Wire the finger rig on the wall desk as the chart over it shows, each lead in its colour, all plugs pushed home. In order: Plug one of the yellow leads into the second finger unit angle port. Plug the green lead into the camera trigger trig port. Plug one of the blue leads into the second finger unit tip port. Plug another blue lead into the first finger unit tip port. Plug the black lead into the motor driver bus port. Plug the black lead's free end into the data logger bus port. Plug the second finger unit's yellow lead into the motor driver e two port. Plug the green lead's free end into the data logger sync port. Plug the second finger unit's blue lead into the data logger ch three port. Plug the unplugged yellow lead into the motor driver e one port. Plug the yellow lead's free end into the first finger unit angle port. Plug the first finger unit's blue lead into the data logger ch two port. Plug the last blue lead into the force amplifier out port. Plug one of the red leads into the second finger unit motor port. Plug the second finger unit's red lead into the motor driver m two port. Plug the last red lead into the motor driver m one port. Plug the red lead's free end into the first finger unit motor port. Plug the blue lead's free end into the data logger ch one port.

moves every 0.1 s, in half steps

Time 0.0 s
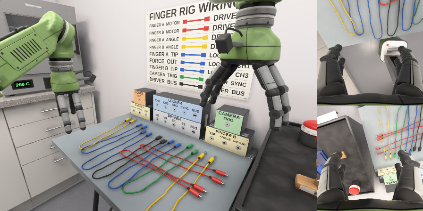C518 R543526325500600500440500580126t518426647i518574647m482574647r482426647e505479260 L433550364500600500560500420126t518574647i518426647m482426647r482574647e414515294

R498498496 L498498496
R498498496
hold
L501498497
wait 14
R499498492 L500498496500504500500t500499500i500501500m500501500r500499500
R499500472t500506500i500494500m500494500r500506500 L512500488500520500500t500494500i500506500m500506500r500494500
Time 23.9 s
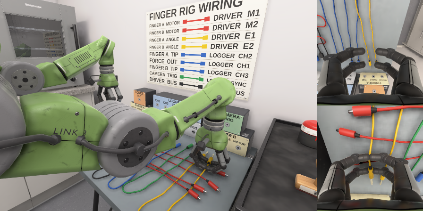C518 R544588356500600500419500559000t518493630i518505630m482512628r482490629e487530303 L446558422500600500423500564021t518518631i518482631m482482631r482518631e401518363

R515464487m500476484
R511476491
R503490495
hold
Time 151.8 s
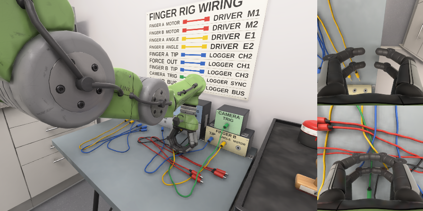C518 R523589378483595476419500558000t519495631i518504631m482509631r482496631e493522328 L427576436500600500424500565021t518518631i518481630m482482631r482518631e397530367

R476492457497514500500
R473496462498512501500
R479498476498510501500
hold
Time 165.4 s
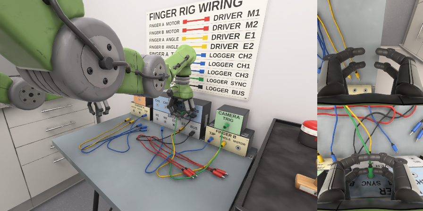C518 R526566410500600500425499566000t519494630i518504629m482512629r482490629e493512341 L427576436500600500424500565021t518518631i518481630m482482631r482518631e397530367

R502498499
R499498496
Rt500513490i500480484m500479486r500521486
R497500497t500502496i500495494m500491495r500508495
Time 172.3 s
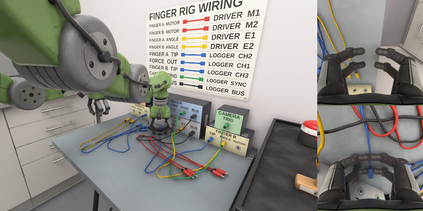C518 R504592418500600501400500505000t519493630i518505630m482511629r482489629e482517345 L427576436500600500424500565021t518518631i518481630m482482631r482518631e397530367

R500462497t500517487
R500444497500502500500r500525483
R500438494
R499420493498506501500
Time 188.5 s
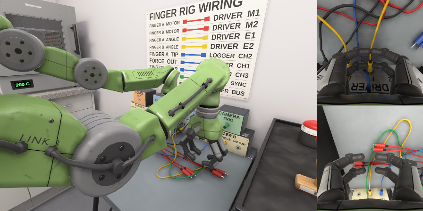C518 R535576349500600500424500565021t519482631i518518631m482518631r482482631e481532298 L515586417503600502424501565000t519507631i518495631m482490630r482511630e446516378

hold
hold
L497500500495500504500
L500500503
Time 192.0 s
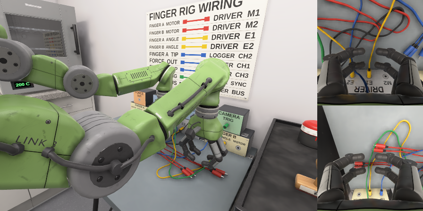C518 R535576349500600500424500565021t519482631i518518631m482518631r482482631e480532297 L508582410500600500424500565021t519519630i518482630m482482630r482518630e439522372

L465496459
L467498465
L479498478
L492498491
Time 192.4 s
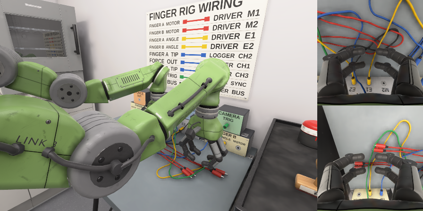C518 R535576349500600500424500565021t519482631i518518631m482518631r482482631e480532297 L501582403500600500424500565021t519519630i518482630m482482630r482518630e433527367

hold
hold
hold
hold
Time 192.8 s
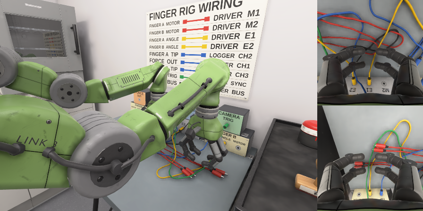C518 R535576349500600500424500565021t519482631i518518631m482518631r482482631e480532297 L502581402499600500424500565021t519519630i518482630m482482630r482518630e433527367

hold
L496500501
L496500501
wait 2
Lt500506500i500494500m500494500r500506500
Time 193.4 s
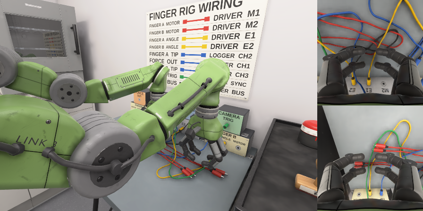C518 R535576349500600500424500565021t519482631i518518631m482518631r482482631e480532297 L501582403499600500424500565021t519519630i518482630m482482630r482518630e433527368

Lt500512502i500488501m500488501r500512501
Lt500515503i500483505m500483505r500517505
Lt500512505i500487505m500487505r500513505
Li500492504r500508504
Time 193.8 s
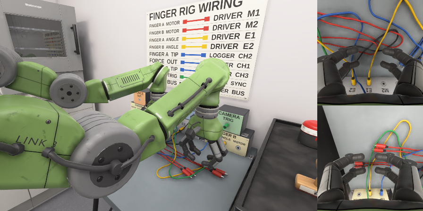C518 R535576349500600500424500565021t519482631i518518631m482518631r482482631e480532297 L501582403499600500424500565050t519533634i518467634m482467634r482533634e433527368

hold
hold
hold
L497478497
L496456495
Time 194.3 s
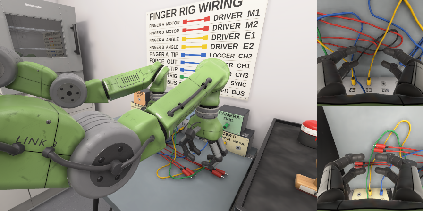C518 R535576349500600500424500565021t519482631i518518631m482518631r482482631e480532297 L501580402499600500424500565056t519536636i518464636m482464635r482536636e433527367

L495438494
L492432494
L494426492
L494426492
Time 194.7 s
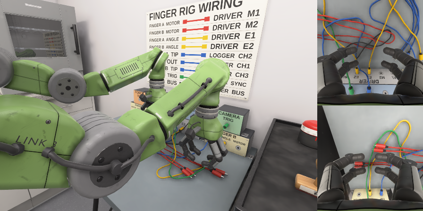C518 R535576349500600500424500565021t519482631i518518631m482518631r482482631e480532297 L501567401500600500424500565056t519536636i518464636m482464635r482536636e433523367

L495434494
L496446495499500498500
L496468498
L496488498
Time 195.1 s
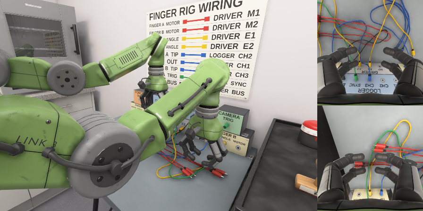C518 R535576349500600500424500565021t519482631i518518631m482518631r482482631e480532297 L500556400501600500424501565056t519536636i518464636m482464635r482536636e434517367

hold
hold
L483500517500494500500t500498497i500503496m500503496r500497496
L466502537498486501500t500491495i500508495m500508495r500492495
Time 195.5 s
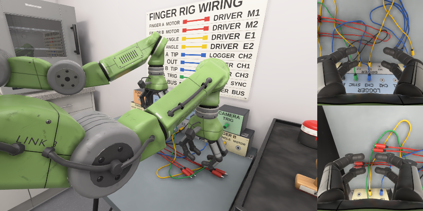C518 R535576349500600500424500565021t519482631i518518631m482518631r482482631e480532297 L499556401501600500423501564055t519535635i518465635m482465635r482535635e433517368

Re501502502 L446504559499478498500t500488496i500512496m500512496r500488496e470496523
L431508577497474497500t500491497i500511498m500511498r500489498e461500528
L422514587497470497500i500510499m500511499r500490499e459510532
L422522587497470497500t500498499i500506499m500505499r500494499e462518532
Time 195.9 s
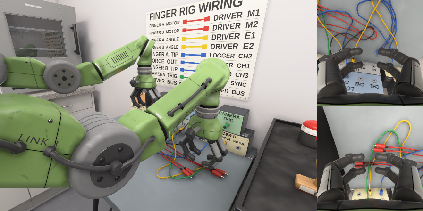C518 R535576349500600500424500565021t519482631i518518631m482518631r482482631e480533297 L487558416502600498413503549031t519524631i518477631m482478631r482523631e426518373

L427538583500470497500t500494500i500505500m500504500r500495500
L431552580500472497500t500496499i500503498m500502498r500497498
L433560578500474497500t500492497i500510495m500511495r500490495
L436562573500474497500t500499500i500501500m500501500r500499500
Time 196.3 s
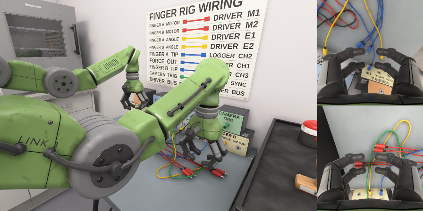C518 R535576349500600500424500565021t519482631i518518631m482518631r482482631e480533297 L474566431505600498406505533022t519520630i518482630m482481630r482518630e419524379

L450566556500480497500t500499500i500505499m500504499r500495499
L469566534502488499500t500501502i500496503m500496503r500504503
L485562513
L496550501
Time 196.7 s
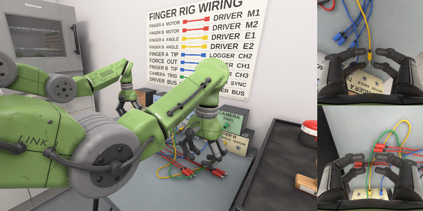C518 R535576349500600500424500565021t519482631i518518631m482518631r482482631e480533297 L465582442506600498403506521018t519518630i518484630m482484630r482516630e415529382

L500530497
L500510497502500499500
hold
hold
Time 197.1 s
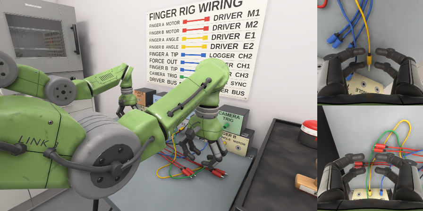C518 R535576349500600500424500565021t519482631i518518631m482518631r482482631e480533297 L465586441506600498402507521020t519518631i518482631m482482630r482518631e415531381

L498506494
L497514490502498499500
L498526491
L496530495
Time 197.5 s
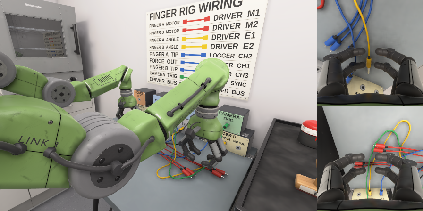C518 R535576349500600500424500565021t519482631i518518631m482518631r482482631e480533297 L465589440507600499402507520020t519518631i518482631m482482630r482518631e414532380

L489522499501500507500
L480510501503500513500
L486502502502500512500
L492502499
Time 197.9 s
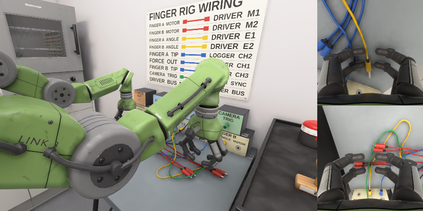C518 R535576349500600500424500565021t519482631i518518631m482518631r482482631e480533297 L462591441501600500402501520020t519518631i518482631m482482631r482518631e414533380

hold
hold
hold
L500500497501496502500
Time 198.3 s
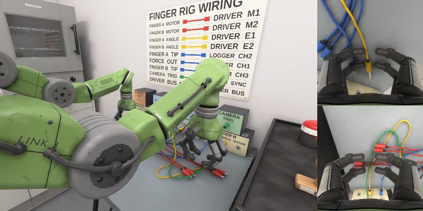C518 R535576349500600500424500565021t519482631i518518631m482518631r482482631e480533297 L462592441500600500402500520020t519518631i518482631m482482631r482518631e415532380

L502502496501490502500t500496500i500503500m500503500r500497500
L502502496t500493500i500505500m500505500r500495500
L500502497
Li500505500m500505500r500495500
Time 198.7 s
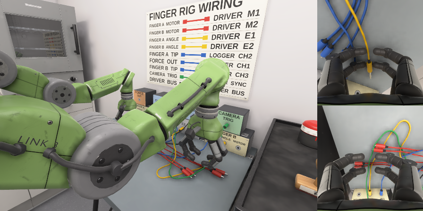C518 R535576349500600500424500565021t519482631i518518631m482518631r482482631e480533297 L463592440500600501401500516012t519513631i518485630m482484631r482515631e415533379

Lt500498500i500505500m500505500r500495500
Lt500498500i500505500m500505500r500495500
Lt500497500i500505500m500500499r500501500
Lt500496500i500505500m500500499r500501499
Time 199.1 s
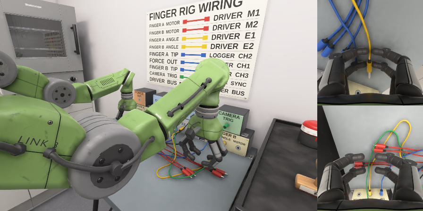C518 R535576349500600500424500565021t519482631i518518631m482518631r482482631e481533297 L463592440500600501401500516003t519509631i518491631m482486631r482511631e415533379

Lt500496500i500505500
Lt500496500i500505500
Lt500496500i500506500
Lt500497498i500506497m500505498r500495498
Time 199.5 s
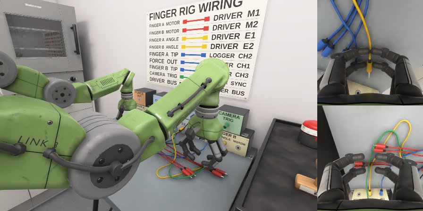C518 R535576349500600500424500565021t519482631i518518631m482518631r482482631e481533297 L463591440500600500401500516000t519507632i518492632m482485631r482513630e415532380

Lt500490492i500517488m500516491r500484491
Lt500484486i500525479m500524483r500476483
Lt500482485i500527477m500526481r500475481
Li500526479m500525483r500476483
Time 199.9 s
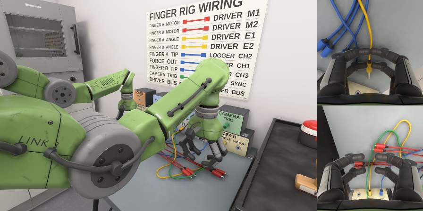C518 R535576349500600500424500565021t519482631i518518631m482518631r482482631e481533297 L463592440500600500401500516000t519506630i518494630m482487629r482509629e415533380

Lt499483487
hold
hold
Lt500483486
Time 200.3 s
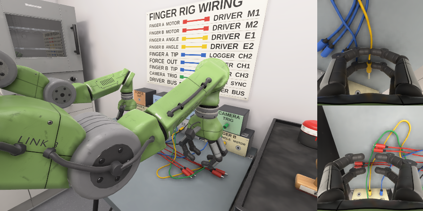C518 R535576349500600500424500565021t519482631i518518631m482518631r482482631e480533297 L463592440500600500401500516000t518506631i518494630m482487629r482509629e415533380

L496498498
L496480498
L497458500
L496438501500508500500m500525483r500476482
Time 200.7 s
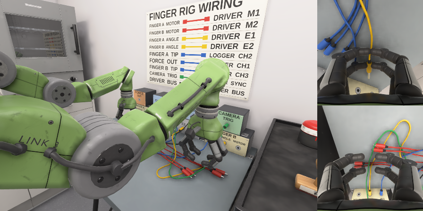C518 R535576349500600500424500565021t519482631i518518631m482518631r482482631e481533297 L462588440500600500401500516000t518506631i518494631m482487629r482509629e415532379

L488434502499522498500
L471454503497556500500
L461484510498582501500
L475518524498572501500
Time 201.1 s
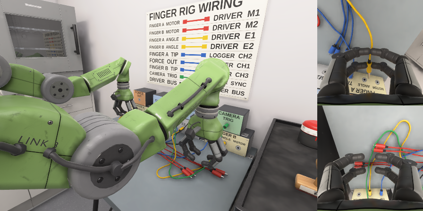C518 R535576349500600500424500565021t519482631i518518631m482518631r482482631e480533297 L458579441500600500413500549000t518506631i518494631m482487629r482509629e413529380

L503536534500542500500
L522536539500518500500
L528522536
L521508524
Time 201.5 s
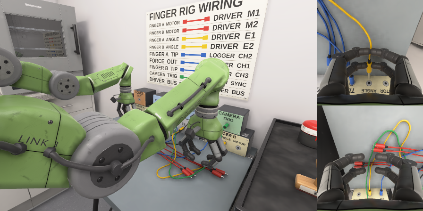C518 R535576349500600500424500565021t519482631i518518631m482518631r482482631e481533297 L460586449500600499424501565000t518506631i518494631m482487629r482509629e416526386

hold
hold
hold
hold
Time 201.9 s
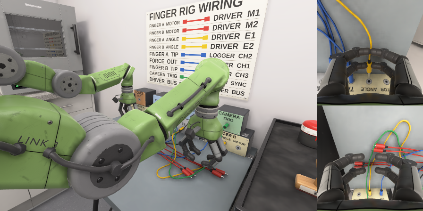C518 R535576349500600500424500565021t519482631i518518631m482518631r482482631e480533297 L461586450500600499424500565000t518506631i518494631m482487629r482509629e417526387

hold
L501498502
L503498503502500499500
L505496506
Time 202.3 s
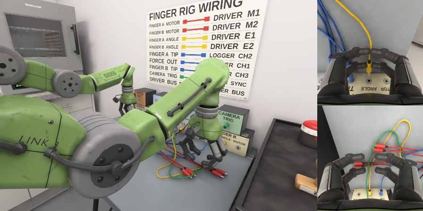C518 R535576349500600500424500565021t519482631i518518631m482518631r482482631e480533297 L462586451500600500424500565000t518506631i518494631m482487629r482509629e417526387

L505498506503500500500
L506498508
L506502508
L506500508
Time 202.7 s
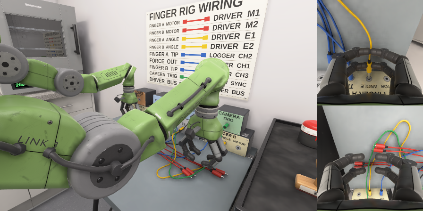C518 R535576349500600500424500565021t519482631i518518631m482518631r482482631e480533297 L463586452500600501424500565000t518506631i518494631m482487629r482509629e419525389

L505498506
L506496508
L506498508
L506496508
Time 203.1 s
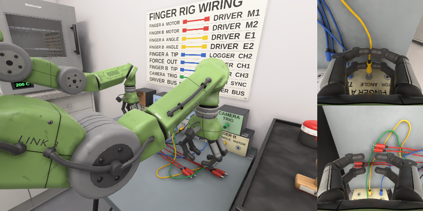C518 R535576349500600500424500565021t519482631i518518631m482518631r482482631e480533297 L465586454500600501424500565000t518506631i518494631m482488629r482509629e420523391

L506496508
L508494509
L509494511502500499500
L509496511
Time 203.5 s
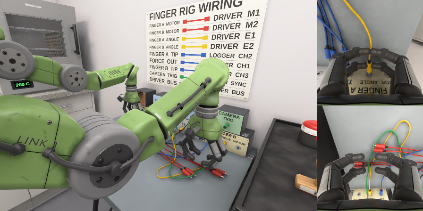C518 R535576349500600500424500565021t519482631i518518631m482518631r482482631e480533297 L466586456500600501424500565000t518506631i518494631m482488629r482509629e421522392

L509496511
L510492512
L512492514
L514492517
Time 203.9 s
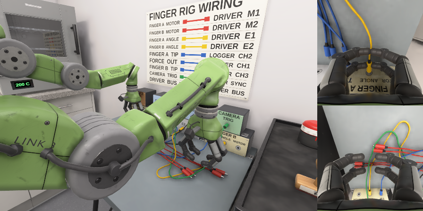C518 R534576349500600500424500565021t519482631i518518631m482518631r482482631e481533297 L467586457500600501424500565000t518506631i518494631m482488629r482509629e423520394

L513492515
L512490514
L510490512
Lm500525483
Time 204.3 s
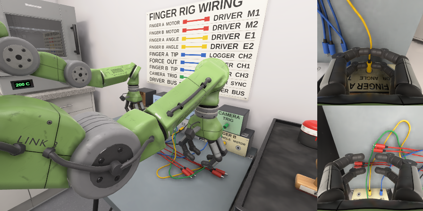C518 R535576349500600500424500565021t519482631i518518631m482518631r482482631e481533297 L468586458500600500424500564000t518506631i518494631m482488629r482509629e424518396

hold
hold
L504490505
L499490498r500476482
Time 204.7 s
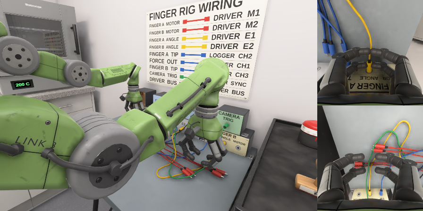C518 R535576349500600500424500565021t519482631i518518631m482518631r482482631e481533298 L468586458500600500424500565000t518506631i518494631m482488629r482509629e424519396

L497490497t500489490i500518485m500519488r500483488
Lt500501497i500502496m500506497r500496497
Lt500510500i500490500m500495501r500507501
Lt501512501i500487501m500494501r500509501
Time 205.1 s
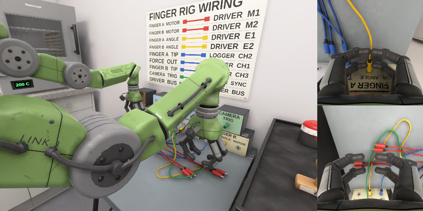C518 R535576349500600500424500565021t519482631i518518631m482518631r482482631e480533297 L468585458500600501424500565001t518509629i518493629m482487630r482511630e423520395

Lt501512501i500486501m500493501r500509501
Lt500505501i500493501m500496501r500505501
Lt499500500i500498500m500499500r500501500
Lt500498500i500501500
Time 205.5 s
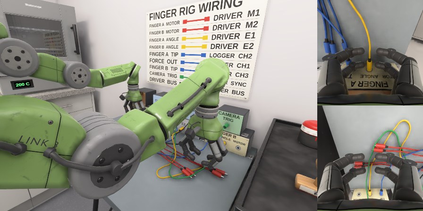C518 R535576349500600500424500565021t519482631i518518631m482518631r482482631e480533297 L468585458500600501424500565022t518519631i518481631m482481631r482519631e423519395

hold
hold
hold
L495480494498500501500
L495460488
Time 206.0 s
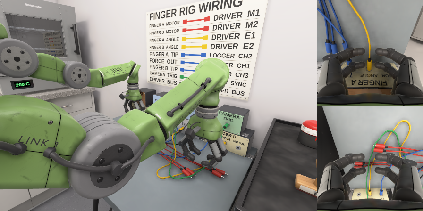C518 R535576349500600500424500565021t519482631i518518631m482518631r482482631e480533297 L468582458500600500424500565020t519518631i518482631m482482631r482519631e423519394

L504446473501504502500
L518448453504510505500
L541460428506516508500
L558476408508520512500
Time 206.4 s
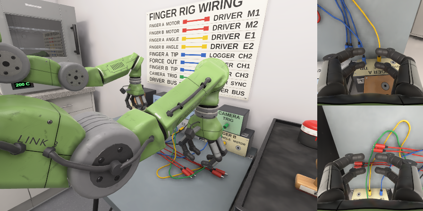C518 R535576349500600500424500565021t519482631i518518631m482518631r482482631e480533297 L473573447497600504429495570020t519518631i518482631m482482631r482519631e424520388

L565490400510524512500
L560498407509522511500
L538528439505514506500
L515552474
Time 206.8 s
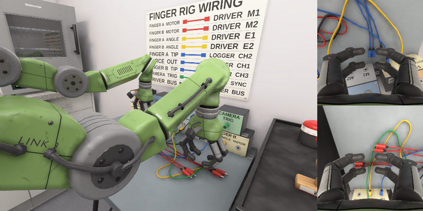C518 R535576349500600500424500565021t519482631i518518631m482518631r482482631e480533297 L484576432491599511439486578020t519518631i518482631m482482631r482519631e429522378

L500564494
L497554500
L497532500
L496512498
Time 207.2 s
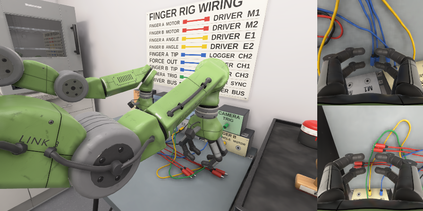C518 R535576349500600500424500565021t519482631i518518631m482518631r482482631e480533297 L484586432491599510439486578020t519518631i518482631m482482631r482519631e429526377

hold
hold
L515496511505502503500
L532494525508504506500
